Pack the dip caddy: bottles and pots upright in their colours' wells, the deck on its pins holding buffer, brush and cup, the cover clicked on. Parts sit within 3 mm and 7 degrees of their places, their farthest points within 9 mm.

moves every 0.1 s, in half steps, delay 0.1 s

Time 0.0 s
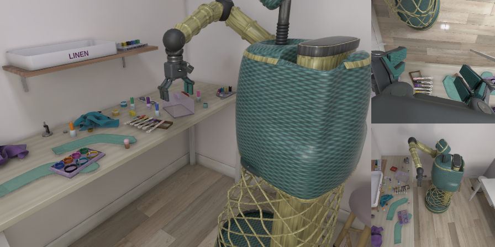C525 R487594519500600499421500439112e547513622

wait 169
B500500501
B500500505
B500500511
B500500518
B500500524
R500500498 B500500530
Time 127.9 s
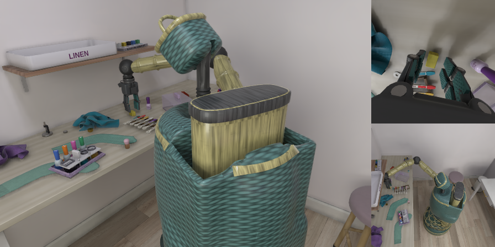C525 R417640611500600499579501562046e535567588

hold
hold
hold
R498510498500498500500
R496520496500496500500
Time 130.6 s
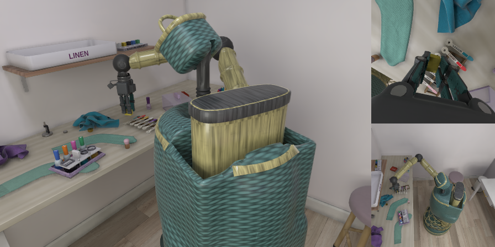C525 R421624564500600500521500598025e539556583

R459486408500464500500
R459488408498464500500
R459490410498466500500
R461490412500466500500
R461490410500464500500
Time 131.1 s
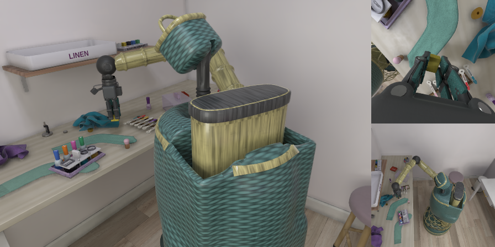C525 R410621539500600500486500599025e523553578

R461492410500464500500e435506477
R459492410500464500500
R459494408498464500500
R461494408498464500500
R461496410500466500500
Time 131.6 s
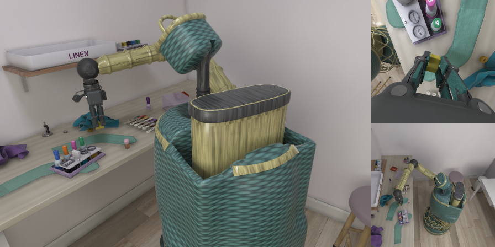C525 R399618514501600500453500588025e505554570

R461496410500464500500
R459498408500464500500
R459500410500464502500
R461502412500466502500
R463506414498468500500
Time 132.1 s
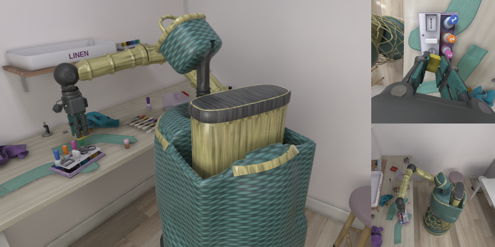C525 R387617486500600500424500565025e482555556

R468512422498470500500
R475518443500476500500
R486518467500486502500
R495512484
hold
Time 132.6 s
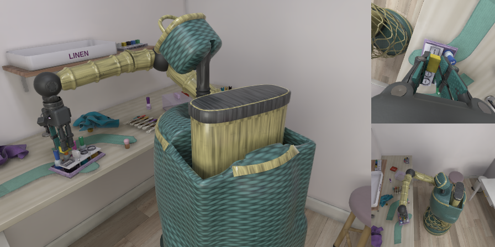C525 R380621471501600500412500548025e472558548

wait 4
R500500502
hold
hold
hold
R500514500500498500500
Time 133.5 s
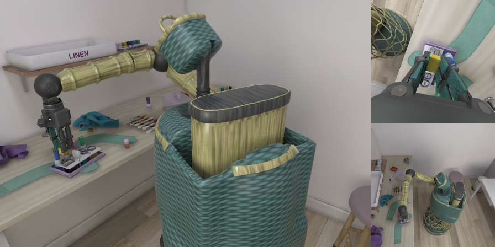C525 R380621471500600500412500547025e472559548

R500530500
R498542498
R500544498
R500534500
R500522500
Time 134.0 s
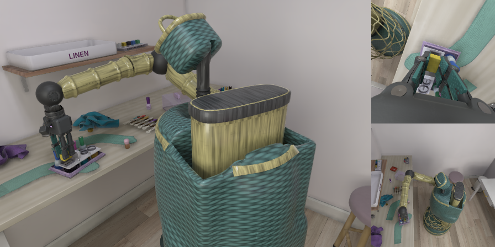C525 R380629470500600500412500547025e470562549

R500516500
R500514500
R500508500
hold
hold
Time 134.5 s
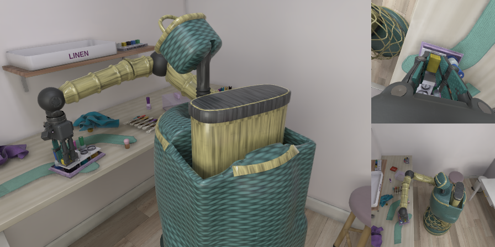C525 R380634471500600500412500547025e470564550

R500502500500500498510
R500500500500500498507
hold
hold
hold
